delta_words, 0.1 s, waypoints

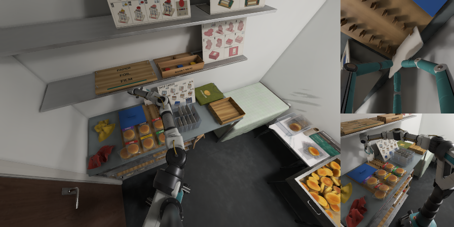R -231 958 838, 26 93 25, -44 -11 89, 20, tips 0 -17 199, 14 8 199, -14 9 200. Base. Head -68 56. Camera 1097, 0 84 55, 100 0 0

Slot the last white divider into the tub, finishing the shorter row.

R left 13 up 2 away 15 tipaway 2 cw 4 tipleft 1t500500500i500500500m500500500 B500500500 E501500
